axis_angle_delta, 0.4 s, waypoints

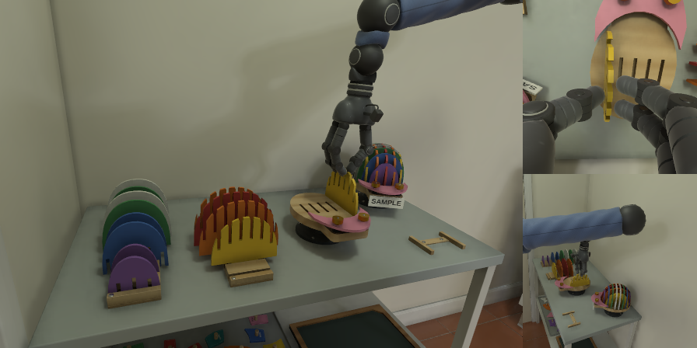R 613 -304 984, 2 6 -100, 50 86 7, 11, tips 0 -17 176, 15 16 178, -15 16 178. Camera 266 432 1216, 62 -72 -32, -75 -66 5

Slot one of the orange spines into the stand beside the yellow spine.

position: 1.3 4.1 4.0; rotation: -0.04 -0.02 1.00 15.5; gripper: 1.4; thumb: 0.0 -0.1 0.0; index: 0.0 0.1 0.0; middle: 0.0 0.1 0.0
